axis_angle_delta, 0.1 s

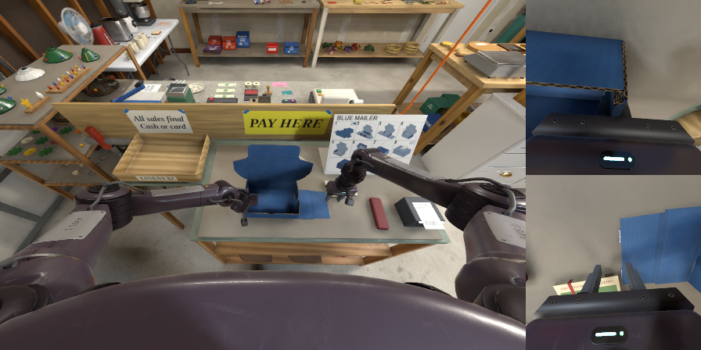R 497 -325 44, 0 2 -100, 3 100 2, 43. L 507 74 35, 50 -2 -86, 3 100 0, 9. Base. Head 0 55. Camera 127 -1 773, 57 0 -82, 0 -100 0

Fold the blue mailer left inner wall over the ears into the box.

right position: 0.1 0.2 -1.1; rotation: -0.97 -0.09 0.21 0.5; gripper: 4.0
left position: 0.0 0.0 -0.6; rotation: -0.01 -0.95 0.33 1.7; gripper: 0.9
base: 0.0 0.0 0.0
